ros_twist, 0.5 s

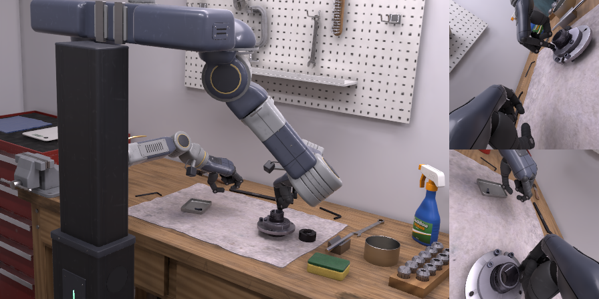R 484 -134 61, 0 0 -100, 57 82 0, 0, tips 21 44 80, 18 46 124, 6 44 74, -10 40 66, -22 39 60. L 494 71 72, 42 1 -91, -61 74 -27, 8, tips 17 -30 106, 18 -64 108, 7 -43 74, -10 -40 66, -21 -39 60. Base. Camera -932 -956 677, 78 57 -26, 60 -80 4

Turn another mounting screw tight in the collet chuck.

right_twist: {linear: {x: -0.001, y: 0.005, z: 0.002}, angular: {x: 0.00, y: -0.01, z: -1.78}}
right_gripper: {position: 0.000}
right_thumb: {thumb_x: 0.000, thumb_y: 0.000, thumb_z: 0.000}
right_index: {index_x: -0.002, index_y: 0.005, index_z: 0.001}
right_middle: {middle_x: 0.000, middle_y: 0.000, middle_z: 0.000}
right_ring: {ring_x: 0.000, ring_y: 0.000, ring_z: 0.000}
right_little: {little_x: 0.000, little_y: 0.000, little_z: 0.000}
left_twist: {linear: {x: 0.000, y: -0.001, z: 0.000}, angular: {x: 0.00, y: 0.00, z: 0.00}}
left_gripper: {position: 0.009}
left_thumb: {thumb_x: 0.000, thumb_y: 0.000, thumb_z: 0.000}
left_index: {index_x: 0.000, index_y: 0.000, index_z: 0.000}
left_middle: {middle_x: 0.000, middle_y: 0.000, middle_z: 0.000}
left_ring: {ring_x: 0.000, ring_y: 0.000, ring_z: 0.000}
left_little: {little_x: 0.000, little_y: 0.000, little_z: 0.000}
cmd_vel: {linear: {x: 0.000, y: 0.000}, angular: {z: 0.000}}
